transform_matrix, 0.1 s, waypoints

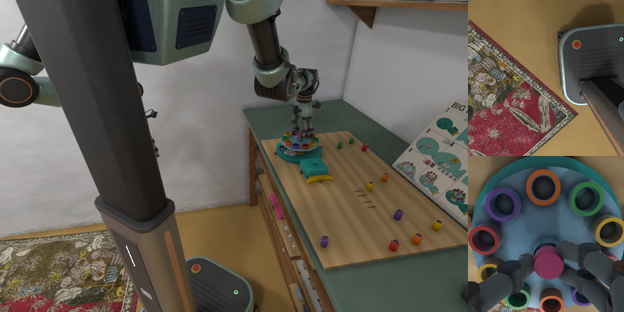R 564 -209 98, 0 0 -100, -55 -84 0, 16, tips 0 -17 145, 12 17 146, -12 16 146. L 160 282 110, 0 0 -100, -17 -99 0, 126, tips 0 75 145, 12 -74 147, -12 -74 147. Base. Camera -376 -492 608, 70 47 -54, 53 -85 -4
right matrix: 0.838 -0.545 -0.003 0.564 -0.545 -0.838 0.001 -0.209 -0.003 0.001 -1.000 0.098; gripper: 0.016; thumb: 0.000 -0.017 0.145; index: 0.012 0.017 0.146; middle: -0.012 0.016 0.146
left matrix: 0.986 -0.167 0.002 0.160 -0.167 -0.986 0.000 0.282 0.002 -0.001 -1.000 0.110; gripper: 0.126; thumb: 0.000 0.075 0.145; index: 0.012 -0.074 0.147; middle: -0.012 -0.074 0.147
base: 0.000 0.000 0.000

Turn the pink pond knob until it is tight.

right matrix: 0.469 -0.883 -0.003 0.564 -0.883 -0.469 0.002 -0.209 -0.003 0.002 -1.000 0.098; gripper: 0.003; thumb: 0.000 -0.006 0.140; index: 0.012 0.008 0.143; middle: -0.012 0.008 0.143
left matrix: 0.986 -0.167 0.002 0.160 -0.167 -0.986 0.001 0.282 0.002 -0.001 -1.000 0.110
base: 0.000 0.000 -0.001
